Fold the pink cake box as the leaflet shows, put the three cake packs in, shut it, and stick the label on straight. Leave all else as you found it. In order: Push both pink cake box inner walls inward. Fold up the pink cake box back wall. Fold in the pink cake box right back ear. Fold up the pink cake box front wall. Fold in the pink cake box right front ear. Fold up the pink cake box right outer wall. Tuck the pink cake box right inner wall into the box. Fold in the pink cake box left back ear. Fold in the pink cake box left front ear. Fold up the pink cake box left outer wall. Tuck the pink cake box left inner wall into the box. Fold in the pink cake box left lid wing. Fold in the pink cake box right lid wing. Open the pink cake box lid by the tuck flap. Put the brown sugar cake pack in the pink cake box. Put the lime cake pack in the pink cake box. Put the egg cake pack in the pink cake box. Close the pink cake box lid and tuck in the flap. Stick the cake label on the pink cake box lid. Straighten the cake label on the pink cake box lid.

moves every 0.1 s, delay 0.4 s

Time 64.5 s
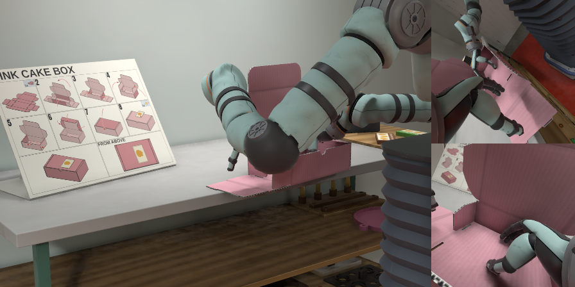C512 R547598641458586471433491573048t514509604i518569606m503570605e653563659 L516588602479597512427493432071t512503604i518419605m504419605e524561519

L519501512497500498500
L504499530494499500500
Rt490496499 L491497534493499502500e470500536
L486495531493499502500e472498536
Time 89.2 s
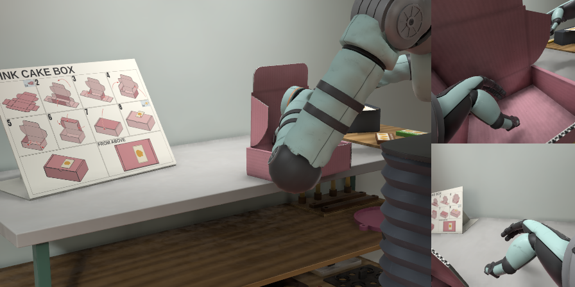C512 R563571690437557447436500577061t513503604i518576605m503577605e677533682 L548592641534586537564508423048t513491605i517430605m503430605e536574535

Lt497501500
Lt496501500
Lt495501500
Lm498501500
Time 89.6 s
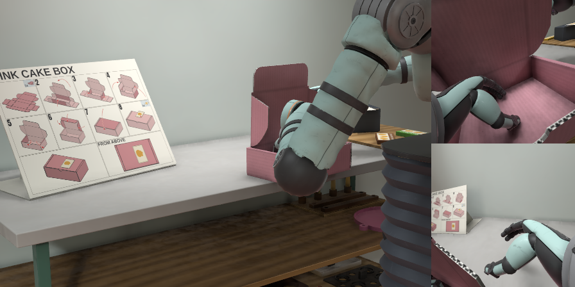C512 R556571685437557448436500577061t513503604i518576605m503577605e671537680 L548598641534586538563509423048t515490604i517430605m505429605e537574533

R504500495500499500500 Lt494501500m498501501
R512501488 Lm497501501
R516502482500499500500 Lt493501500
R515502479
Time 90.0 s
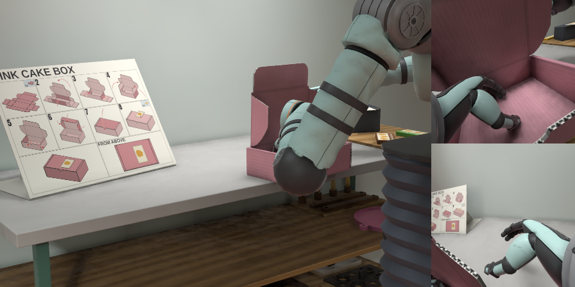C512 R556572685437557448436500577061t513503604i518576605m503577605e671537680 L548598641534586538563508423048t515491604i517430605m505430605e537574533

R510502477t500506500i500493500m500494500 Lt493501500
R503502476t500510500i500487500m500489500 L500508499
R496501477t501512500i500487500m500488500 Lt493500500
R492499481t501510500i500488500m500488500
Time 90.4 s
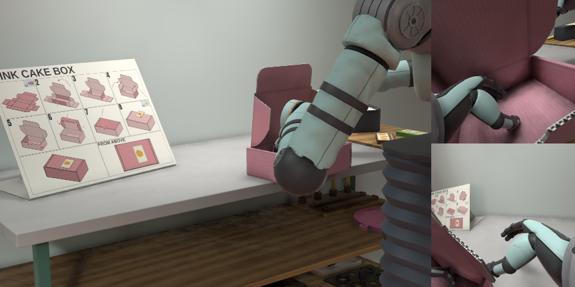C512 R562573679437557447435500576059t513505604i518576605m503577605e676540679 L548598641534586538563509423048t514491604i517430605m504430605e537574533

R491499486t501509500i500488500m500488500 Lt492501500
R492498490t501508500i500489500m500488500
R492498492t501508500i500490500m500488500 L500508499
R492498493t501501500i500499500m500499500
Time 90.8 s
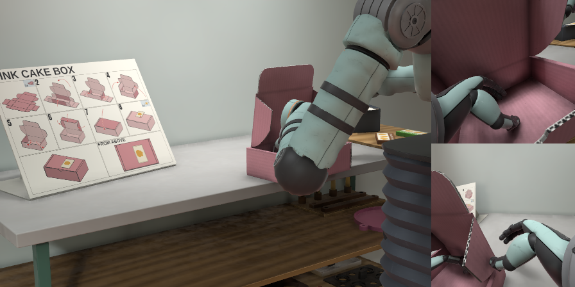C512 R563574670437557447435500576035t512517604i518564605m503566605e679547675 L548598641534586538563509423048t514491604i517430605m503430605e537574533

R492499493t502504499i500497499m500500499 Lt491501500
R493499493t502508497i500495498m500499498
R493498493t502503499i500497499m500499499
R493498493t502501500
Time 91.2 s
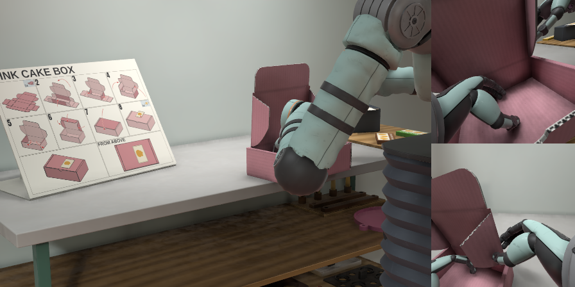C512 R560573666437557447435500576015t512525604i518553606m503553606e676550673 L548598641534586538563509423048t514491604i517430605m503430605e537574534

R493498494t503502500i500495499m500497500 Lt491501499m499502501
R493499495t503503499m500497499 Lt490502499
R493499496t503506499i500494498m500496499
R493498497t503506499i499494498
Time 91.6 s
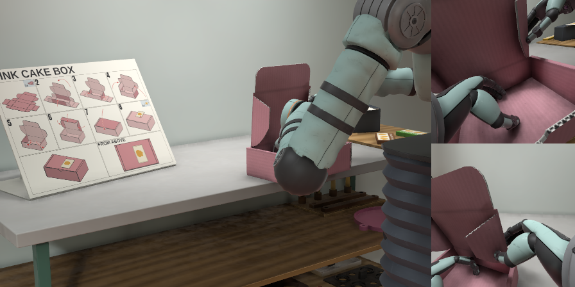C512 R558573664437557447435500576012t511529603i518552605m503554605e674551672 L548598641534586538564508423048t514491605i517430605m503430605e537574534

R494498497
R494499497m500498500
R494499498t502504499i500496499 Lm499501501
R494498498t501504499m500498500 Lt489501499
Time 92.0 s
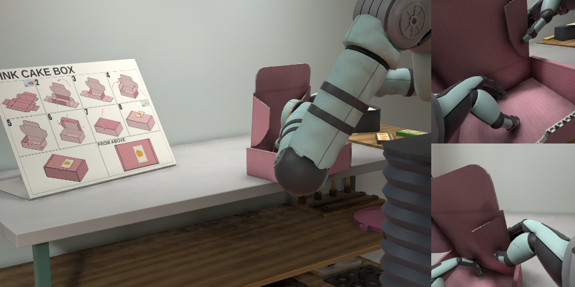C512 R556573663437557447435500576009t511530603i518550604m503552604e672552672 L548598641534586538564509423048t514491605i517430605m503430605e537574534

R495498498i500496499
Rt501504499
Rt501505499
Rm500498500
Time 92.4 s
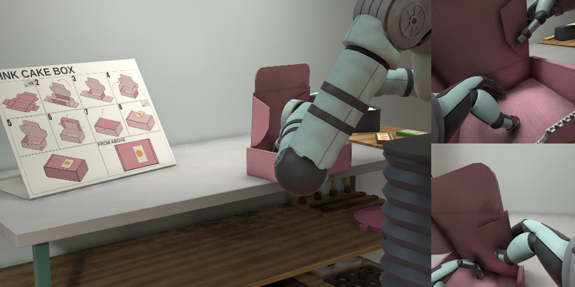C512 R554573662437557447435500576005t512532603i517548604m503550604e670553671 L548598641534586538564509423048t514491605i517430605m503430605e537574533

Ri500496499
R499499499t501502500i500498500m500499500 Lt488501499
R501498498t501500500i500500499m500500499 Lm500501500
R503498498t500499500i500501500m500501500
R504497500t500498500i500502500m500502500
R507496503t500498500i500501500m500502500
R511497506t501498499i500501499m500502499e511491506
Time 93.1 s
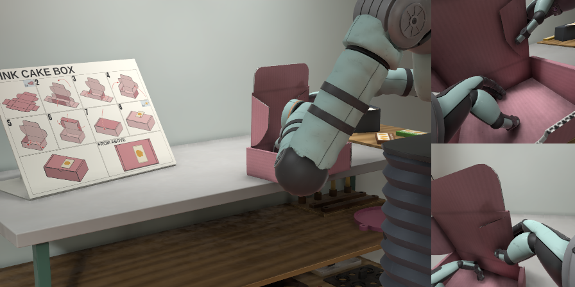C512 R554572662437557447435500576005t512531603i517548604m503549605e670553671 L548598641534586538564509424048t513491605i517430605m503430605e537575533

R514497508t501491500i500509500m500509499 Lt487502498
R515497510t502483500i500517500m500516499
R520494513501500499500t502491501i500508501m501507500 L501506498500501502500t486502498
R529489518504500499500t501492500i500506500m500505500 L502501496500502503500
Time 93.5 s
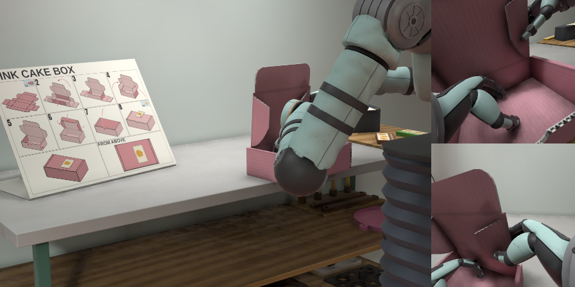C512 R556571663437557447435500576013t511527604i517552605m503553605e672552672 L548598641535586538564508424048t514491605i517430605m504430605e537574534

R528482519508500498500t500492500i500506500m500506500 L504491493501504504500t486502499m499502501
R517475514513501496500t500487500i501512500m500512500 L507477489503507506500m500501500
R507471508516502495500t500483500i500516500m500516500 L509467487504510508500t500501500
R503471505517502495500t500483500i500515500m500518500 L508467486503511510500t509499501m501499499
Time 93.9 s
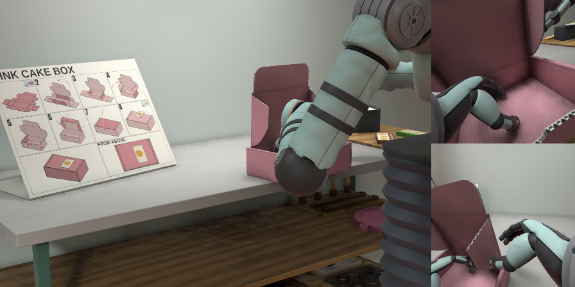C512 R565570668438558448436499576037t513515604i517565605m503565605e679547675 L548598641534586538563509423047t513490604i517430605m503429605e537574533

R501475504516502496500t500485499i500511500m500515501 L505472487503512511500t511499501m500499500
R498480503513502496500t500491499i500507499m500509500 L502478488502513511500t509499501m500499500
R496484501512502497500i500505499 L500483489501514511500t505495500i500504500m500504500
R495487498511502497500 L498488489501514511500t502492500i500505500m500503500
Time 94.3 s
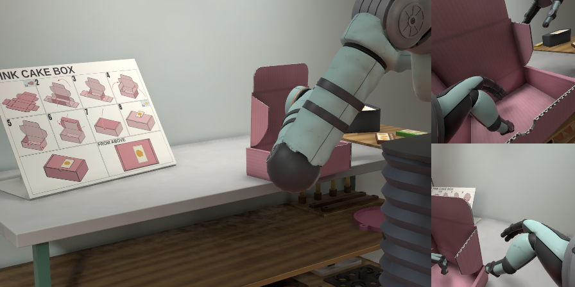C512 R572559675440571463437487576064t513501604i518578605m503578605e687538678 L551588636529588537553518417049t502492603i517430605m503431605e534572530

R495489497509502497500 L496491489501513511500t501498500i500502500m500502500
R495490496508502497500 L495493490501513512500t500496500i500503500m500502500
R494492496508502497500 L496494490500514512500t501487498i500509499m500505499
R494493496507502498500 L495496490500514511500t500497500i500502500m500501500
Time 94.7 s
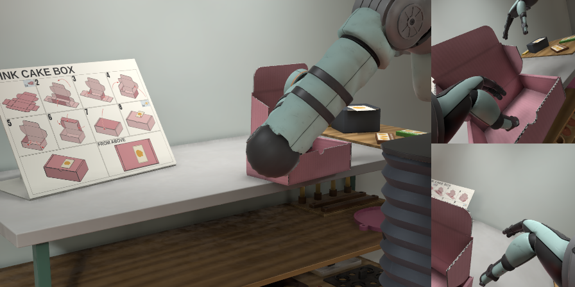C512 R571552677443580479438476575081t513490603i517586605m503589605e683534681 L552579632521591535534527410047t512491604i517431605m503431605e525564527

R494493496506502498500 L494497491500513511500t500503500i500498500
R494494496506502498500 L494498491500513512500
R493494495507502498500 L494499491500514512500
R493494495507502498500 L494499491500514512500
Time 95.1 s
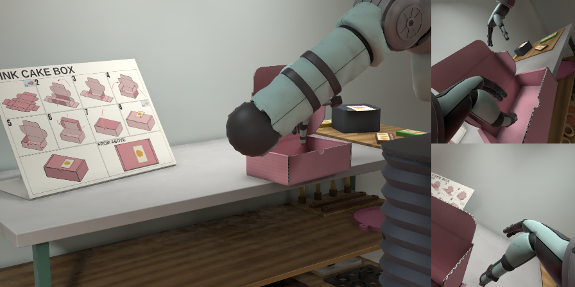C512 R568548676447585492439469573081t513489603i518589604m503589605e677532682 L549577627510594532505532405031t513481604i517439605m503436605e517554524

R492494495506502498500 L493499491500513512500
R492495494506502498500e482497500 L493499492500513512500
R491495493507503498500e480497499 L494499493500513512500
R490495491507503497500 L494500493499513512500
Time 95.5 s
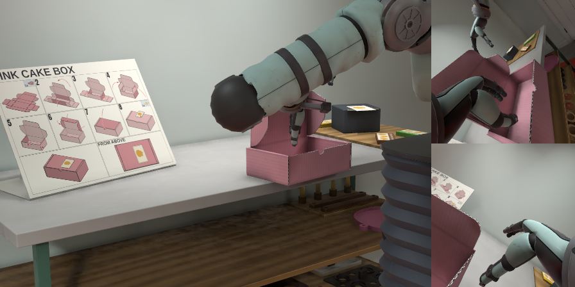C512 R565546675450587503440463571081t513489603i518589604m503589605e671532682 L545576623499595532479531407039t513486604i517435605m503434605e510543521

R487496489507503497500 L493501494499513512500
R484497487507503497500 L492502496499513512500
R481498484508504496500 L492503498499512512500
R476499480508505495500 L492504501498512513500
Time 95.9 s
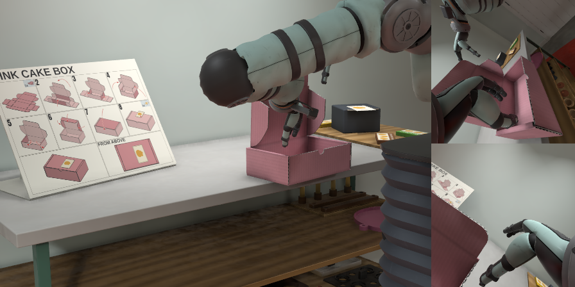C512 R560544672453587513442458570081t513489603i518589604m503589605e662531682 L541576620488593534456525414040t513487604i517434605m503434605e506532519

R472500477508505495500e454500480 L491506502498512513500
R471500475509505495500e455497476 L492507503498512513500
R479500480507503496500 L494505502498509510500
R492499490
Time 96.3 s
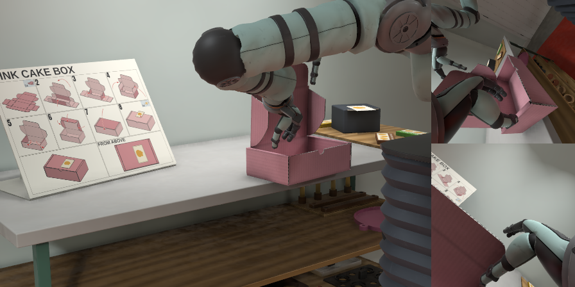C512 R552544667460588526443454568081t513489603i518589604m503589605e648532678 L537578618477590536436514424040t513487604i517434605m503434605e504524520

R501498498501500500500 L502499500499501501500
hold
L502498500500500500500
hold
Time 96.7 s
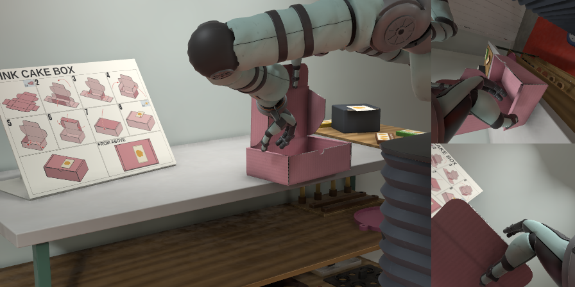C512 R541544658468587537443451566081t513489603i518589604m503589605e630532669 L533581620468587538424500435040t513487604i517434605m503434605e502521525

hold
hold
hold
R502499500
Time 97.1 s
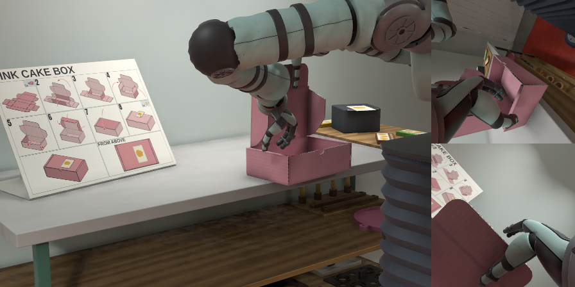C512 R541544658468587538443451566081t513489603i518589604m503589605e629532668 L533581620468587538424500435040t513487604i517434605m503434605e502521525

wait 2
L498507503
L494515507
L493517508
L494516508t500497500i500502500m500503500
